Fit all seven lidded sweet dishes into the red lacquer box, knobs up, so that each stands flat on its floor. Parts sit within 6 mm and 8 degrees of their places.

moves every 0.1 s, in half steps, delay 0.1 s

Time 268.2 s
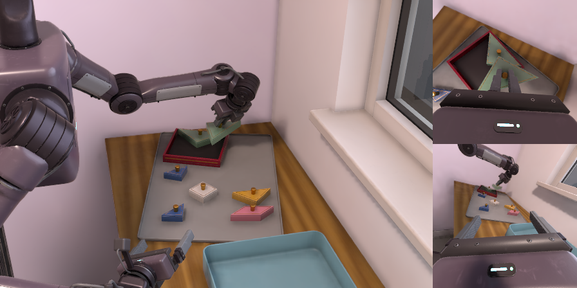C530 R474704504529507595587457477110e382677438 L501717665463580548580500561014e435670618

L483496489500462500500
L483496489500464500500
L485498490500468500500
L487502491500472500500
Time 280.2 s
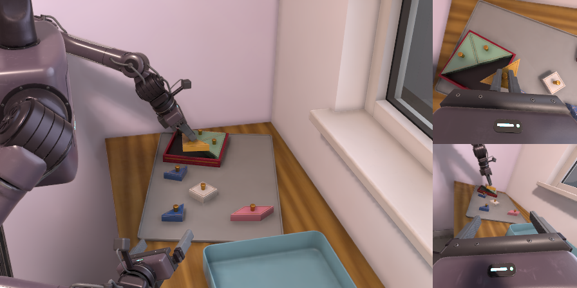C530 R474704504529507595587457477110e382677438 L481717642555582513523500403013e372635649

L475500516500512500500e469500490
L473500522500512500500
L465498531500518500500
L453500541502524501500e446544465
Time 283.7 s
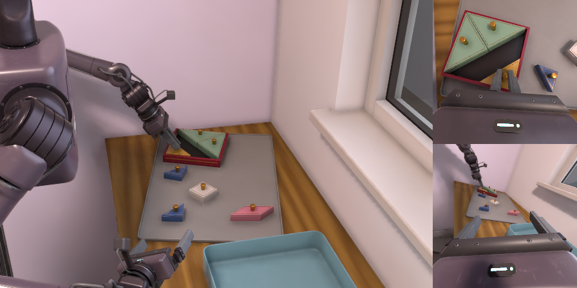C530 R474704504529507595587457477110e382677438 L470731651557582501502500400013e362644643

L497502496500500500520
hold
hold
hold
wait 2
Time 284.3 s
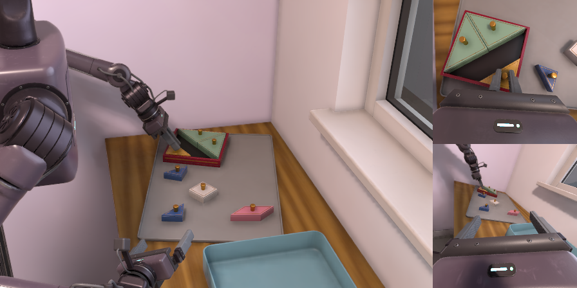C530 R474704504529507595587457477110e383677438 L469732651557582501502500400023e361644643

L500494500
L500484500
L499474497
L504456488
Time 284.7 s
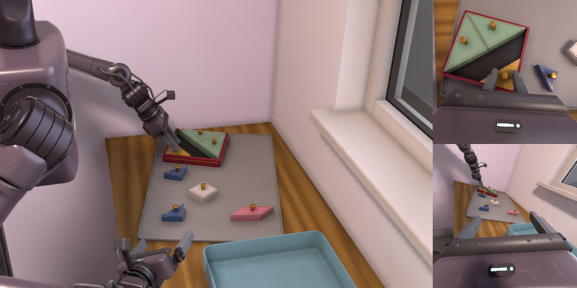C530 R474704504529507595587457477110e382677438 L470730651557582501502500400033e361643643

L513442475
L531454451500502500500
L547476430e553466533
L544490435e563454536
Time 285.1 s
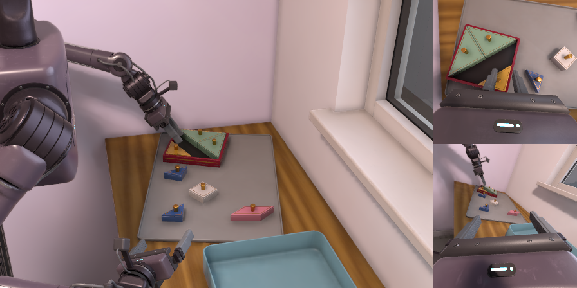C530 R474704504529507595587457477110e382677438 L475720644557582501501500400033e366639646

L534496450e547476523
L527496458e528522503
L526496455e514566487
L538500437498502499500e524596477
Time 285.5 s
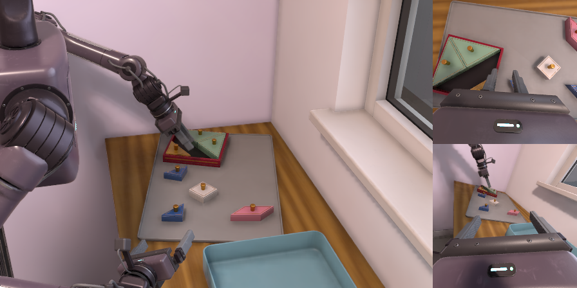C530 R474704504529507595587457477110e382677438 L483720633557582501501500400033e373643648

L553500417e545610467
L563496409500502500500
L563496409
L561496408501502498500
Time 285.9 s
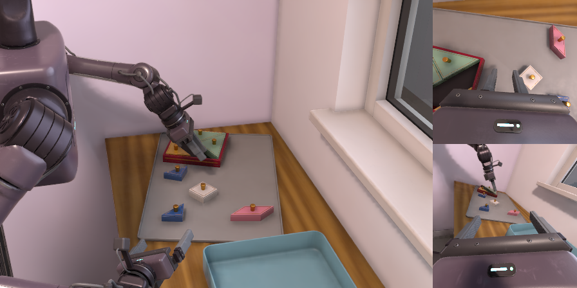C530 R474704504529507595587457477110e382677438 L495720615557582500500500400033e385665640

L558496409
L558496409500502500500
L560498410e578550444
L559502411e574540442
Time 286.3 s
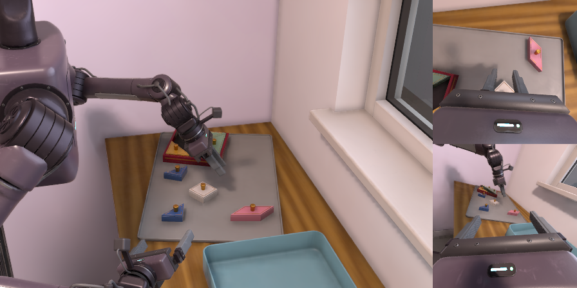C530 R474704504529507595587457477110e382677438 L506720597557582499499500400033e398674632

L556506412498502499500e569528448
L549512426499502497500e557516458
L537520443
L520516467
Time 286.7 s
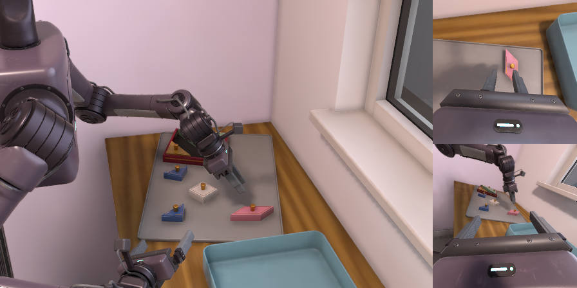C530 R474704504529507595587457477110e382677438 L520722577557582499498500400033e415681619

L507510488
hold
L497500501
hold
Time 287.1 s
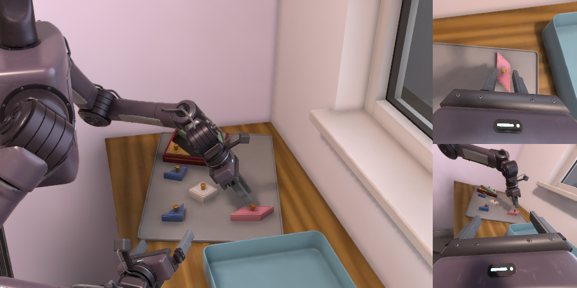C530 R474704504529507595587457477110e382677438 L522724574558582499498500400033e417681619

hold
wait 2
L498500504
hold
hold
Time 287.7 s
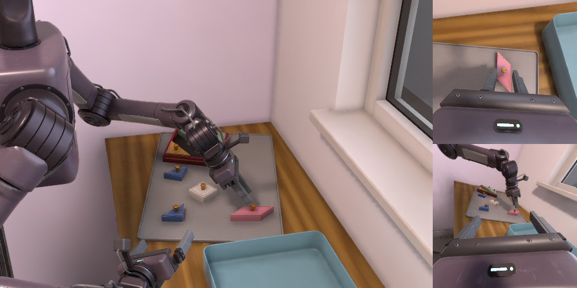C530 R474704504529507595587457477110e382677438 L522725574558582499498500400033e416681619

L497498501
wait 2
L502504501
L506514501
L512526499
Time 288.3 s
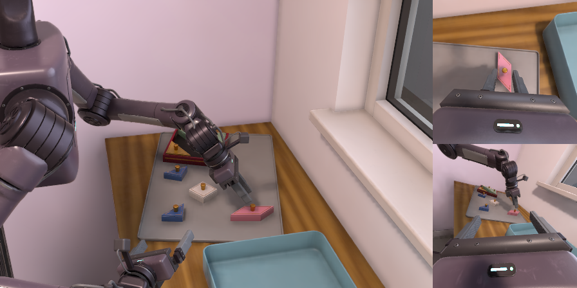C530 R474704504529507595587457477110e382677438 L522725575558582498498500400033e416681619

L516536500
L513530500
L507516499
L503506499500500500500
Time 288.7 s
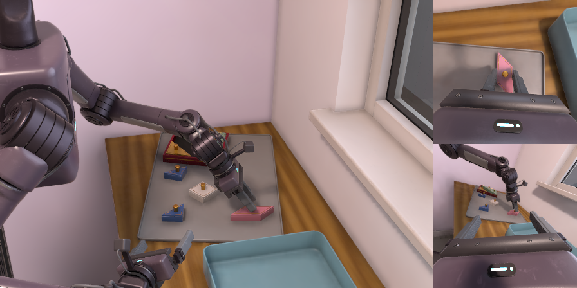C530 R474704504529507595587457477110e382677438 L526732575558582499498500400033e418680619

hold
hold
L497498501500500500467
L497500501
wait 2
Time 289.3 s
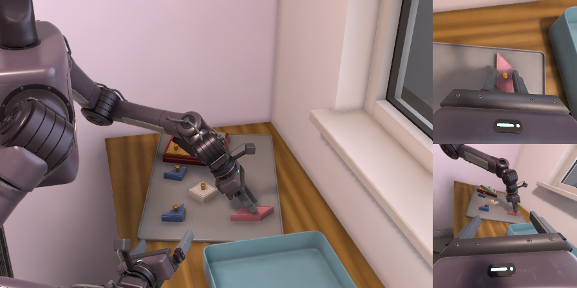C530 R474704504529507595587457477110e382677438 L526733574557582498498500400033e419680619

hold
hold
hold
hold
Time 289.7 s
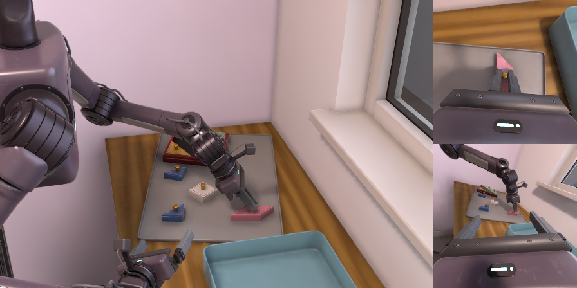C530 R474704504529507595587457477110e382677438 L526733574557582498498500400013e419680619

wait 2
L497486501
L497470501
L498442504500498500500
L492424511500494500500e503508486
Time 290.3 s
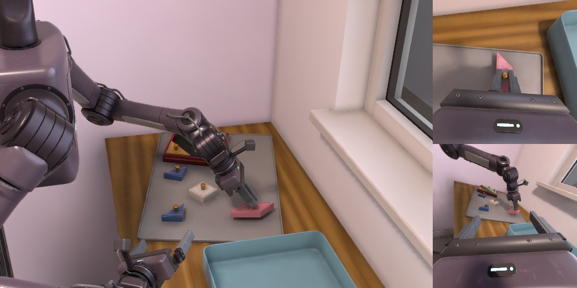C530 R474704504529507595587457477110e382677438 L526729575557582499498500400013e419680619

L479436534500486500500
L466460559500476500500
L457480581500468500500
L450494589500464500500
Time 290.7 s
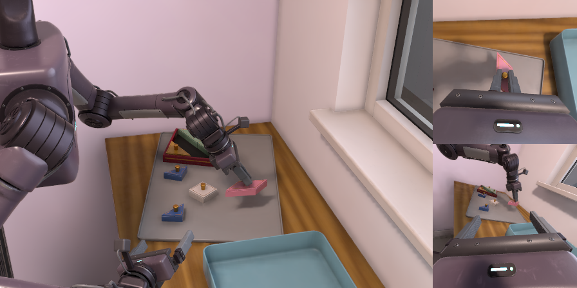C530 R474704504529507595587457477110e382677438 L521717584557582506512500401013e416682618

L449500591500462500500e448506513
L449500591502462501500e451508508
L447498590502462501500e453504507
L447498590500462500500e455504503
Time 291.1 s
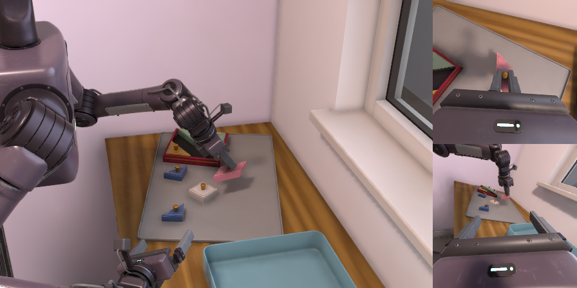C530 R474704504529507595587457477110e382677438 L510717605553582522539500408013e405683621

L448500588500464500500e459504501
L447500590502464501500e462506498
L447498590502462501500e465506493
L447498587500462500500e469508490
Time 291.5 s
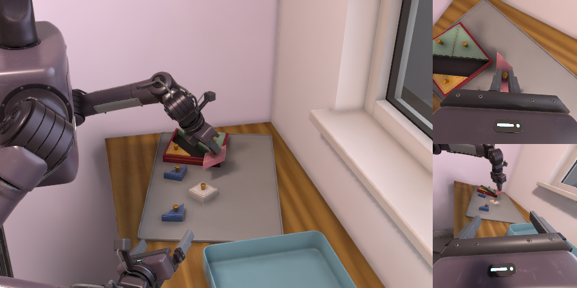C530 R474704504529507595587457477110e382677438 L497717627543582538566500425013e393684621

L447498585500462500500e473508490
L447498587502462501500e479508489
L447498587502464501500e482506491
L447498587500464500500
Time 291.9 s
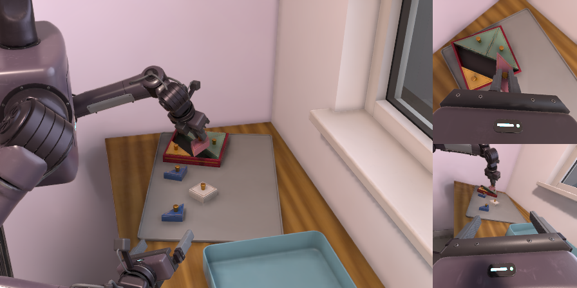C530 R474704504529507595587457477110e382677438 L487717644532582548583500444013e388685619

L445498586500462500500
L446498584500462500500
L450500576502466501500
L459504564502472501500
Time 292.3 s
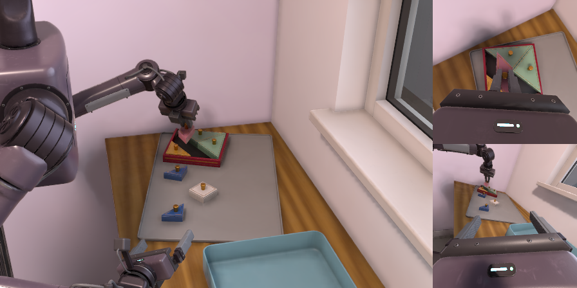C530 R474704504529507595587457477110e382677438 L475717664518582554595500469013e386687617

L474514540500482500500
L486526518501492498500
L494526503
L498518499
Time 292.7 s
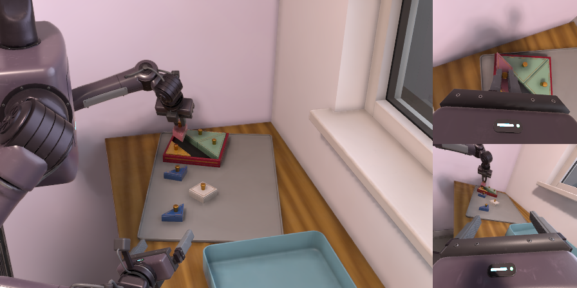C530 R474704504529507595587457477110e382677438 L470721672511582557598500481013e383683621

L499512497
L499506497
hold
hold
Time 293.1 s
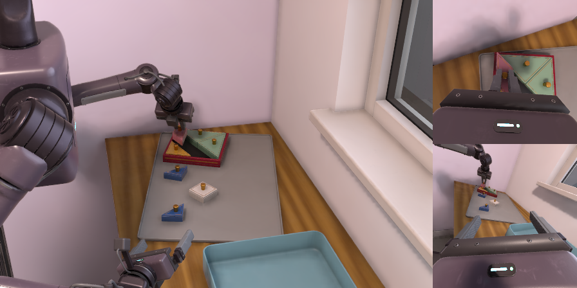C530 R474704504529507595587457477110e382677438 L470724671511582556598500481013e381681625

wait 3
L499498497
L500496496
hold
hold
L498498499
hold
L498502499
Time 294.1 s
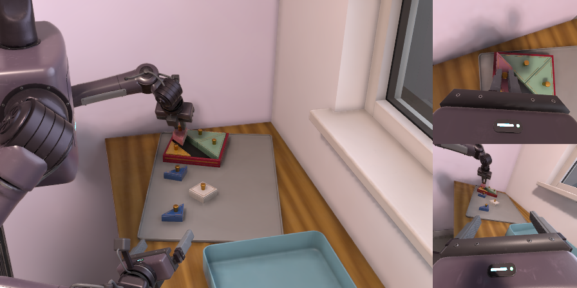C530 R474704504529507595587457477110e382677438 L470724671511582556598500481013e381681624

L497506501
L497508501
L496508498
L497508496
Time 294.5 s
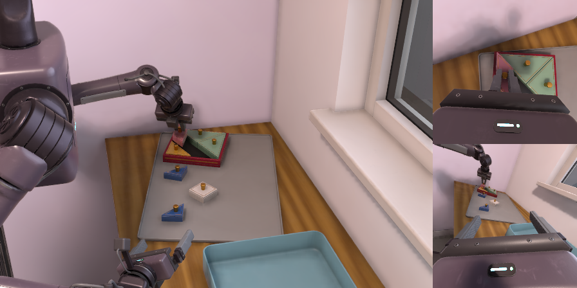C530 R474704504529507595587457477110e382677438 L470726671511582556598500481013e380679626

L498508499
L498510499
L498510499500502500500
L497508501
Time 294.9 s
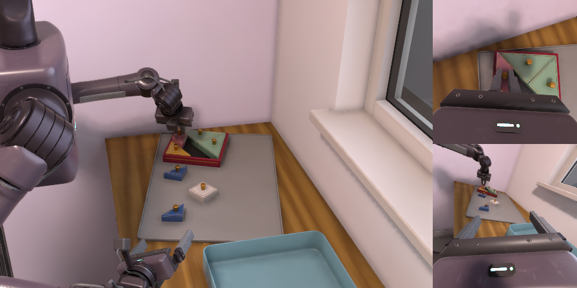C530 R474704504529507595587457477110e382677438 L470728672511582556598500480013e380678627

L496508503500502500500
L497508501
L497508501
L498508499
